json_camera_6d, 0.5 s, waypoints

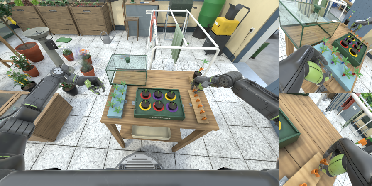R 366 -22 670, 0 60 80, -28 -77 58, 9, tips 15 30 125, 15 64 126, 6 44 74, -10 40 66, -22 39 59. L -227 -10 593, 65 76 8, -57 55 -61, 10, tips 15 -29 124, 16 -64 125, 6 -43 75, -10 -40 66, -21 -39 60. Base. Head 0 52. Camera 548, 0 -62 -78
{"right": {"position": [0.366, -0.022, 0.670], "rotation": [-0.960, 0.222, -0.173, -0.281, -0.767, 0.576], "gripper": 0.009, "thumb": [0.015, 0.030, 0.125], "index": [0.015, 0.064, 0.126], "middle": [0.006, 0.044, 0.074], "ring": [-0.010, 0.040, 0.066], "little": [-0.022, 0.039, 0.059]}, "left": {"position": [-0.227, -0.010, 0.593], "rotation": [0.510, -0.350, -0.786, -0.568, 0.549, -0.613], "gripper": 0.010, "thumb": [0.015, -0.029, 0.124], "index": [0.016, -0.064, 0.125], "middle": [0.006, -0.043, 0.075], "ring": [-0.010, -0.040, 0.066], "little": [-0.021, -0.039, 0.060]}, "base": [0.000, 0.000, 0.000], "head": [-0.001, 0.899]}

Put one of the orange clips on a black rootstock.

{"right": {"position": [0.366, -0.021, 0.672], "rotation": [-0.960, 0.222, -0.172, -0.281, -0.768, 0.576], "gripper": 0.000, "thumb": [0.015, 0.037, 0.125], "index": [0.016, 0.057, 0.126], "middle": [0.006, 0.043, 0.073], "ring": [-0.010, 0.040, 0.066], "little": [-0.021, 0.040, 0.059]}, "left": {"position": [-0.227, -0.010, 0.593], "rotation": [0.509, -0.350, -0.787, -0.568, 0.550, -0.612], "gripper": 0.010, "thumb": [0.015, -0.029, 0.124], "index": [0.015, -0.064, 0.125], "middle": [0.006, -0.044, 0.075], "ring": [-0.010, -0.040, 0.066], "little": [-0.021, -0.039, 0.060]}, "base": [0.000, 0.000, 0.000], "head": [0.000, 0.898]}
